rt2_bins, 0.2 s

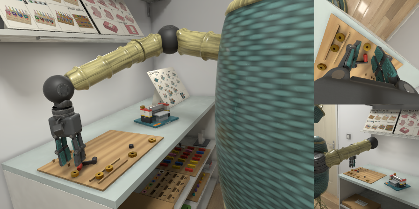R 580 313 77, 0 -1 -100, 75 66 -1, 40. Base. Camera -102 480 395, 76 -60 -24, -63 -77 -7

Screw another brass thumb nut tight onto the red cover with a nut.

0 127 130 119 129 127 131 164 128 128 128
